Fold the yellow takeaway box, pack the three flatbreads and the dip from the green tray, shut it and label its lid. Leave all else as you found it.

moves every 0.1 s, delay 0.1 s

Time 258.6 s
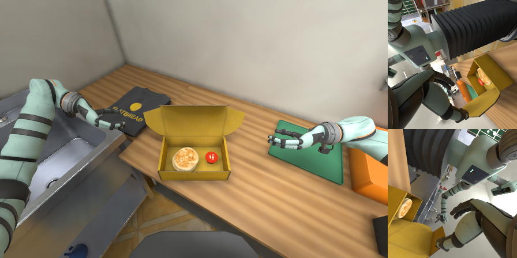C549 R561593329421536550441479422057t513504605i518574606m503575605e630569259 L437592340575548545449500586058t513496604i518425605m504426605e393591273 E500545

R484508550509487484500 L521513516500502499500
R482510543507490488500 L526516520
R479511535505493491500 L527516520501501500500
R477512525503496494500 L525514517501502500500
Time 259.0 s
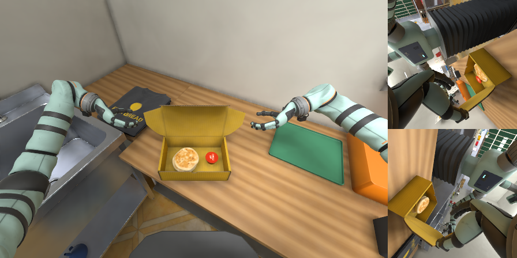C549 R553598348420545540454497411057t513504605i518574606m503575605e615570282 L448599348577547543451500587058t513496604i518425605m504426605e403593280 E500545

R477512518502499496500 L522512514
R478512512 L520510511
R481511509 L517508508
R488506505 L510504504
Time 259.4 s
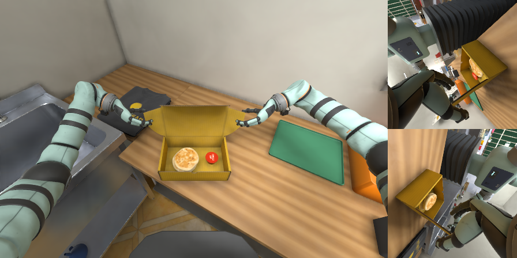C549 R544604355421547540455500411057t513504605i518574606m503575605e606572290 L456604354578546542452500588058t513496604i518425605m504426605e411593286 E500545

hold
hold
hold
hold
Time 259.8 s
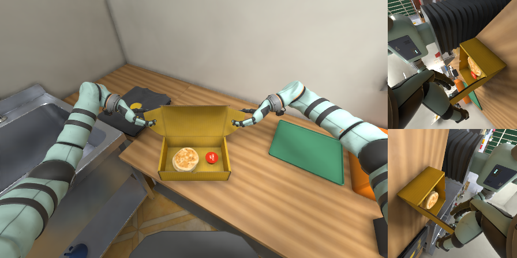C549 R542605355421547540455500411057t513504605i518574606m503575605e605573290 L457605355578547542452500588058t513496604i518425605m504426605e412593286 E500545

L500499499
hold
L499499499
hold
hold
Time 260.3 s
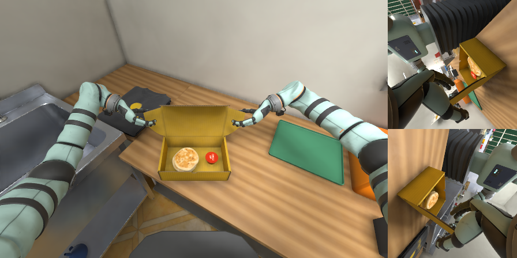C549 R542605355421547540455500411057t513504605i518574606m503575605e605573290 L457605355578547542452500588058t513496604i518425605m504426605e412593286 E500545

hold
Rt500504500i500496500m500495500 Lt500494500i500505500m500505500
hold
Rt500504500i500496500m500495500 Lt500494500i500505500m500505500
Rt500504500i500496500m500495500 Lt500495500i500505500m500505500
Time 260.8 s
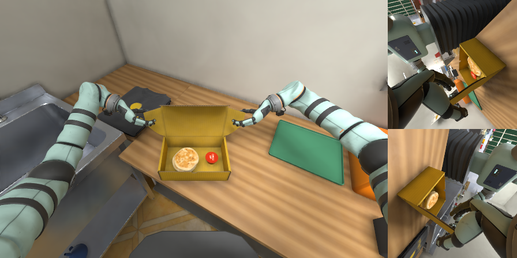C549 R542605355421547540455500411050t513507605i517571606m504570605e605573290 L457605355578547542452500588048t513491604i518430605m504430605e412593286 E500545

Rt500504500i500496500m500495500 Lt500495500i500505500m500505500
Rt500504500i500496500m500495500 Li500505500m500505500
Rt500504500i500495500m500495500 Lt500496500i500505500m500505500
Rt500504500i500495500m500495500 Lt500496500i500505500m500505500
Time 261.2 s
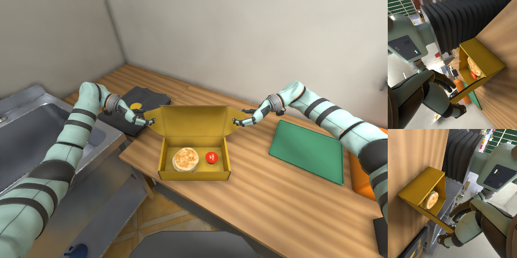C549 R542605355421547540455500411041t513511605i517566606m504565605e605573290 L457605355578547542452500588038t513486604i518435605m504436605e412593286 E500545

Rt500504500i500495500m500495500 Lt500496500i500505500m500505500
Rt500504500i500494500m500495500 Lt500496500i500505500m500505500
Rt499504500i500494500m500495500 Lt500496500i500505500m500505500
Rt499505500i500494500m500495500 Lt500496500i500505500m500505500
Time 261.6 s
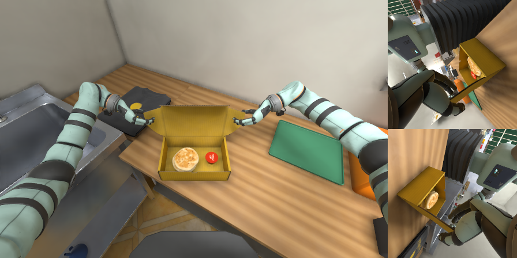C549 R542605355421547540455500411030t513516605i517559606m504559605e605573290 L457605355578547542452500588028t513482604i518441605m504442605e412593286 E500545

Rt500505500i500494500m500495500 Lt500496500i500505500m500505500
Rt500505500i500494500m500495500 Lt500496500i500505500m500505500
Rt500505500i500494500m500495500 Lt500496500i500505500m500505500
Rt500505500i500494500m500495500 Lt500496500i500505500m500505500
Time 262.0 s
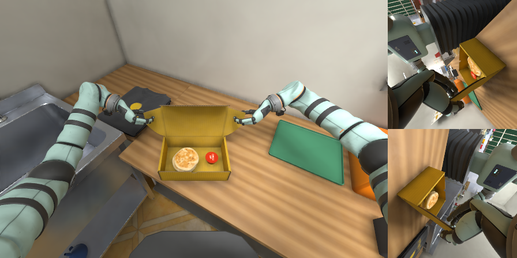C549 R542605355421547540455500411019t513521605i517552606m504553605e605573290 L457605355578547542452500588018t513478604i518447605m504448605e412593286 E500545

Rt500505500i500494500m500495500 Lt500496500i500505500m500505500
Rt500506500i500493500m500495500 Lt500496500i500506500m500505500
Rt500506500i500493500m500495500 Lt500495500i500506500m500505500
Rt500506500m500495500 Lt500495500i500506500m499500500
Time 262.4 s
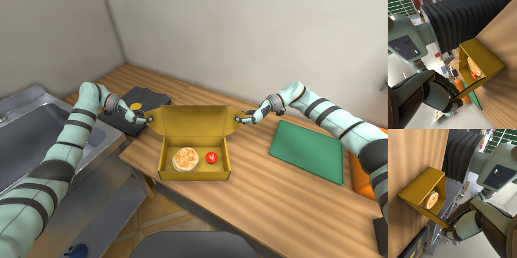C549 R542605355421547540455500411007t513527605i517546606m504548606e605573290 L457605355578547542452500588008t513474605i518453606m504452606e412593286 E500545

Rt500505499i500495498m500498499 Lt500497499i500503499m500502499
Rt501513495i499490495m500496497 Lt501489496i499508496m500505497
Rt502521490i499485492m500493495 Lt502481492i499513493m500508496
Rt502521490i499483491m500492495 Lt502479491i499515492m500508496
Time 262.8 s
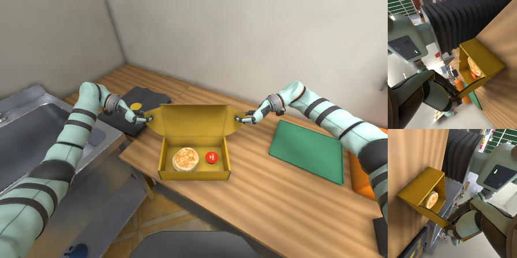C549 R542605355421547540455500411000t513532603i517544605m503546605e605573290 L457605355578547542452500588001t513469603i518456605m503454605e412593287 E500545

Ri499483492m501492496 Lm500508496
Rt503519492
hold
Rm500493497
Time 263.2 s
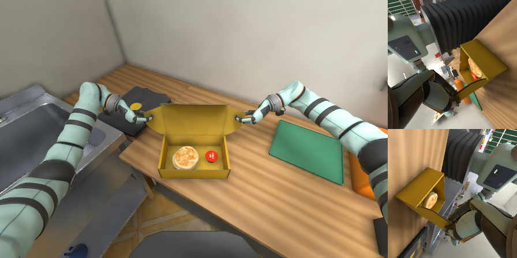C549 R542604355421547540455500411000t513532603i519543605m505544604e605573290 L457605355578547542452500588000t512468603i514457604m502455604e412593286 E500545

hold
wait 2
R500499492500507500500 L500498493500493500500
R499499485500514500500 L502498486500487500500
R497499482500516500500 L504497482500484500500
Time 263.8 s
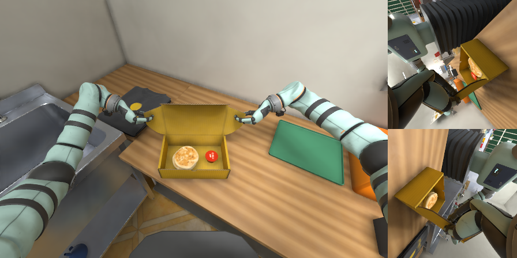C549 R542605353424547545449500414000t513532603i519542605m504544604e610575284 L458605353575547547447500585000t512468603i514458604m502455604e411598281 E500545

R495499483500516500500 L505497483500484499500
R493499484500517500500 L507498486500484499500
R490499486500517500500t503521491i498487493 L509499487500484499500
R488498487500516500500 L511499488500484499500e515523477
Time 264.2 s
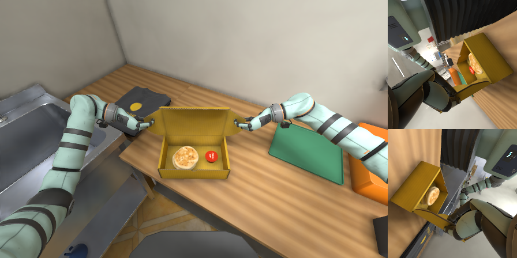C549 R540605348438547562429500429000t513531604i518541605m504543604e619578274 L459605348561547564428500569000t512469603i514459603m502456604e411609269 E500545

R486499488500515501500 L513498489500484500500
R485499489501515501500 L515498490500485500500
R485499491500516500500 L515499492501485499500t502481492m501504498
R484499494500516500500 L516499494501485499500
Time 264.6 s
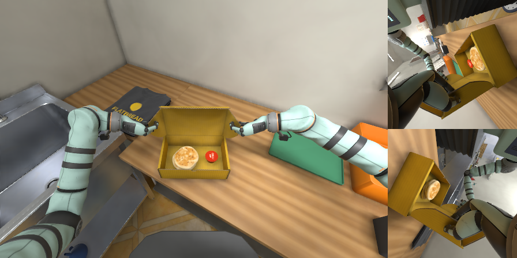C549 R536605344455547576414501448000t513532603i516542605m504542604e622576270 L464605344544547576414500550000t513468603i514458604m503457603e419617260 E500545

R483500495500515500500i500484493m500496498e501481510 L516499496500485499500
R483500496500514500500 L516499498500485500500e520509488
R483499497500513501500t502518492i500483492 L515499499500486500500t501483492i502514493e513506491
R488501494501510501500 L510501494501491499500e502504489
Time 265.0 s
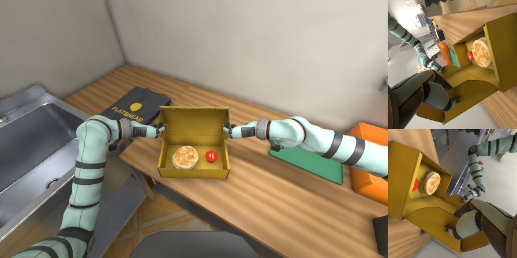C549 R530605343473547584405501469000t514533603i517543606m504542604e621576272 L470605343525547585404500529000t513467603i514457604m503457604e427622255 E500545

R495505488502505501500 L505504487e491503484
R497508483502501501500 L502508482502500499500e491504480
R497511481502499500500 L501512480503501499500t499483493i499514494e498507475
R498514481503499500500 L502514480e504507473
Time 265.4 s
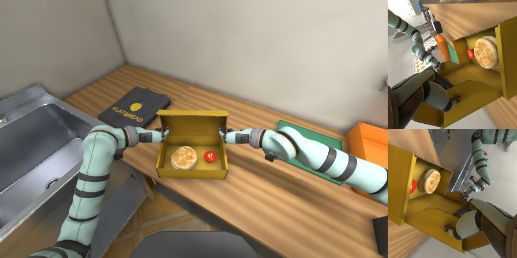C549 R528607338478544587403500476000t513532603i517543605m504542604e621585265 L471607338521544588403500523000t514467602i518456605m503458603e424624246 E500545

R499516482503500501500 L502516481502501500500e505506473
R499518483502500501500 L502518483502501500500e500504474
R498520485502500500500e495520480 L502519485502501499500e493502476
R498520488502500500500e493521480 L501519487502501499500i499515492m500502499e493500478
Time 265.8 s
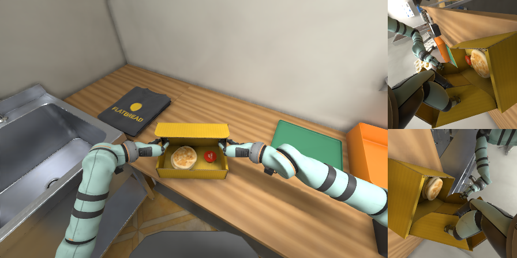C549 R528614331477540589403500475000t512532603i517542605m504542604e620593257 L471614331521540589403500522000t512468603i517456605m503458603e425626234 E500545

R499521489501499500500e493520480 L501520489502501500500e499501480
R499520492501499500500e493517483 L502518491502501500500e503501483
R499518494501500500500e493513486 L502517493e504501487
R499515496501500500500e495509490 L502514495501501499500m501501500e503500490
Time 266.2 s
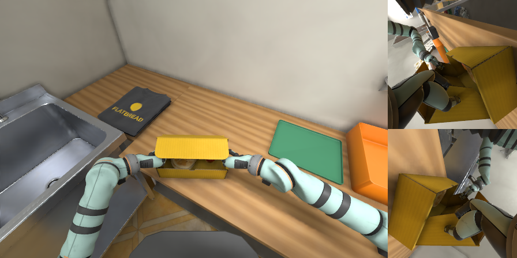C549 R528622327477537590403500475000t512532603i517543605m504542604e617600249 L472622327521537591402500522000t512468603i517456605m503459603e426626226 E500545

R499513497e497505495 L501511497e503500493
R499509499t504519492i499483491m500498499 L501507498
R499504500
hold
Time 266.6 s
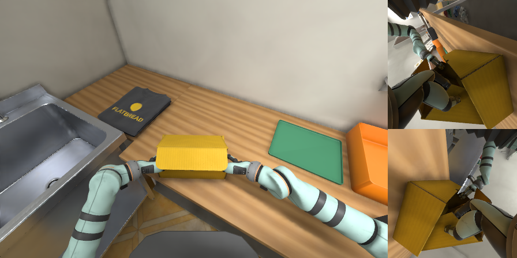C549 R528626326477535591403500475000t512532603i517543605m504542604e616602247 L472626326521535591403501522000t513467603i517456605m504458604e427626224 E500545

hold
Rt503513495i499489495m500498499 Lt500489495i500511495
Rt501503499i500497499m500499500 Lt500497499i500503499m500501500
Rt500499500i500501500m500501500 Lt500501500i500499500m500499500
R499501500500500500500t500498500i501501500m500502500 Lt499501500i499498500m500498500
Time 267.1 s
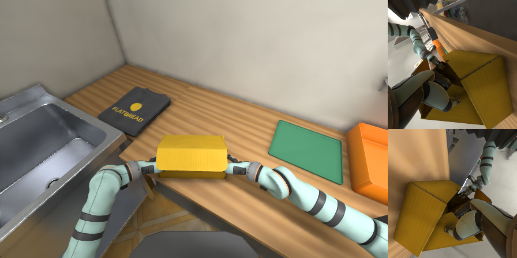C549 R528626326477536590403500475000t512531603i517543606m504543604e616602247 L472626326521535591403501522000t513469603i518455605m504458604e427626224 E500545

Rt500498500i500502500m500503500 Lt499501500i499498500m500497500
Rt500499500i500503500m500503500 Lt500502500i499497500m500496500
Rt501494500i500510500m500509501 Lt500507500i500491500m500490501
Rt501487500i500515500m500514501 Lt500515501i500486500m500485501
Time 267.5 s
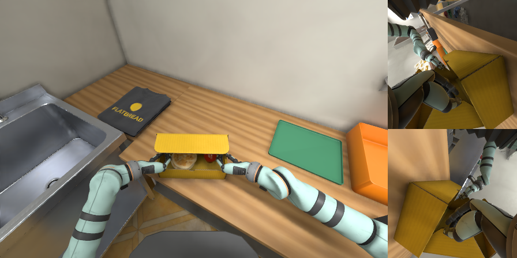C549 R528627326477536590403499475006t512527604i517547605m504547604e616602247 L472627326522536591403501523007t513472603i517451605m504453604e426626224 E500545

Rt501482500i500519500m500518501 Lt500519501i501482500m500484501
Rt500480501i500520500m500519501 Lt500520501i501481500m500483501
Rt500483501i500518500m500518501 Lt500516501i500483500m500482501
Rt500490500m500513500 L500499499t500509500i500489500
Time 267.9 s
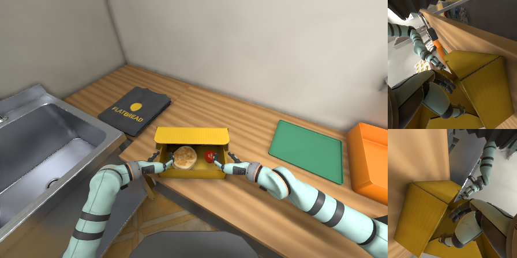C549 R528627326477536590403500475049t512507605i517570606m504568606e616602247 L472627326522536591403501523049t512493605i518430605m504433605e426626224 E500545

Lm499491500
hold
hold
hold
hold
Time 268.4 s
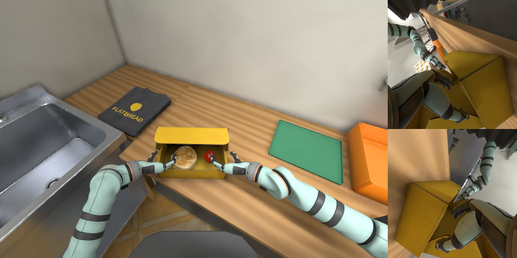C549 R528627326477536590403500475060t512503604i517575605m504576605e616602247 L472627326522536591403501523060t512497604i518424605m503424605e426626224 E500545

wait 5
R500497496 L499498496
R501494488 L498494487
R504491481e503502480 L495491480
R509491479 L490491480
R516492482 L483492483
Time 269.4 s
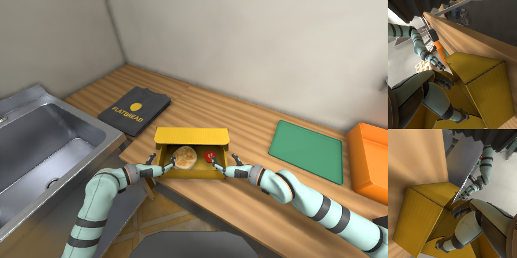C549 R529624320477536590403499475060t512503604i517575605m504576605e618601239 L471624320522536591403500523060t512497604i518424605m503424605e424625218 E500545

R526492489 L473492489e480492488
R534491494 L464491494e475490492
R540490497 L458490497e470488495
R538490498 L461490499e472488497
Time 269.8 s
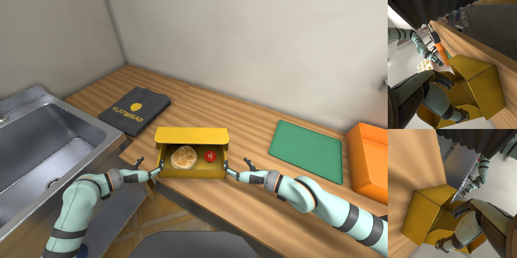C549 R542621316477536590403499475060t512503604i517575605m504576605e630583238 L458621316522536591403501523060t512497604i518424605m503424605e413621214 E500545

R522493500 L478493500501500500500e485493499
R507497500 L493497500e497498500
Le501501500
L500499499500500500500
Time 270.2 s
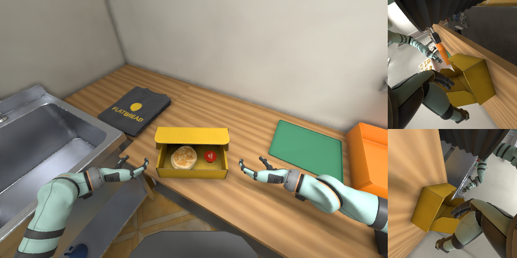C549 R551619316477536590403500475060t512503604i517575605m504576605e634573239 L450619316522535591403500523060t512497604i518424605m503424605e409619213 E500545

hold
hold
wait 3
R499499500
hold
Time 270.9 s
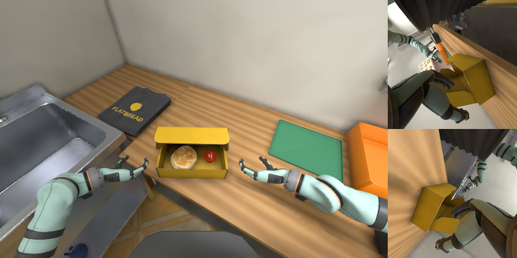C549 R550619316477536590403500475060t512503604i517575605m504576605e633573239 L450619316522535591403500523060t512497604i518424605m503424605e409619213 E500545

hold
R500496523493504500500 L500484519493498505500t500501500i500499500m500499500
R500495547485508500500t500494500i500506500m500506500 L499468538486497510500t500507500i500493500m500494500e465486570
R500495558482510501500t500493500i500507500m500507500 L498463546483495511500m500493500e464474585
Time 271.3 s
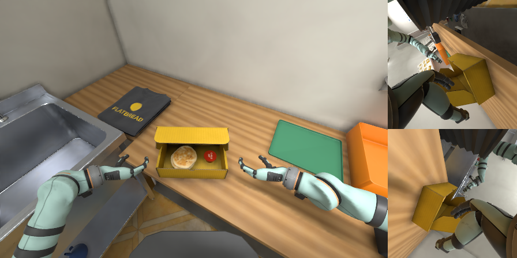C549 R550619324480542589402498479060t512503604i517576605m504576605e631576247 L450615322519543588403497522061t512497604i518424605m503424605e401616229 E500545

R501495559481510501500e486503546 L498464547482494511500e470463587
R502494556482510501500e484499548 L499463545483495511500e478453584
R501493553482510501500e480498547 L500462541483494511500e488447577
R497494548482509500500e476498547 L505465533484492509500
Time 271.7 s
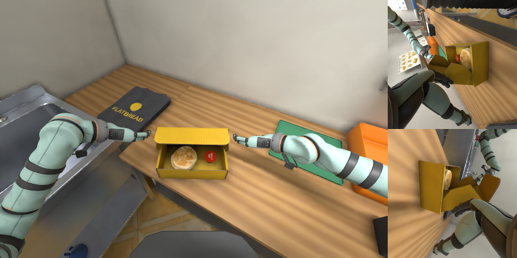C549 R551618347492565576400493495074t512496604i517582605m504582605e624576265 L448600340503567574403485517074t512504604i518418605m503417605e391597263 E500545

R490495543483507500500e472497546 L511470526484489506500
R480496534484505499500 L519478515485484502500
R471498525485502498500 L527484505486480499500
R461500514486499497500 L535491494486476496500
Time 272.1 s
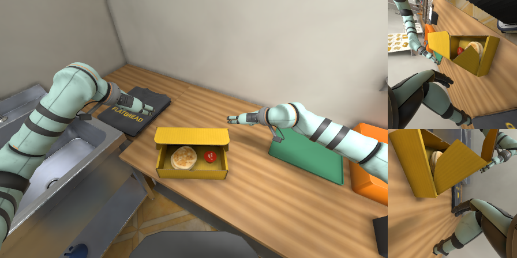C549 R544618364498582557400494505074t512496604i517582605m504582605e611575284 L454591350484582555402481501074t512504604i518418605m503417605e395581283 E500545

R453500506487497497500 L540495486487473493500
R449501500487495497500 L543497483488472492500
R446501497487494497500 L543498483487472492500e527491522
R445502497487494497500 L542498483487472492500e529490521
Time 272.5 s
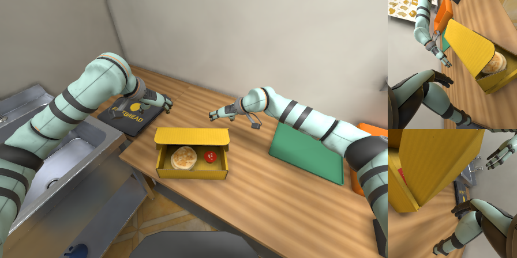C549 R524620366499592539400499500074t512496604i517582605m504583605e593573298 L471589344475592529407486465074t512504604i518418605m503417605e405574293 E500545

R448502498488494497500 L542498483487471492500e529487520
R468500498493496499500 L541499483488472492500e529487517
R490499497 L539499483489474491500e528490514
L535500483493477489500e521497508
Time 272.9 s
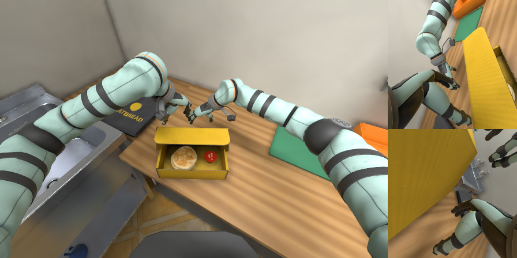C549 R507621365500597525400502493074t512496604i517582605m504583605e579571304 L490590337480598501428486432074t512504604i518418605m503417605e418568301 E500545

R502498498 L529502485499480488500e514507503
L520504487507486486500
L511505490512492486500
L504502494509496491500
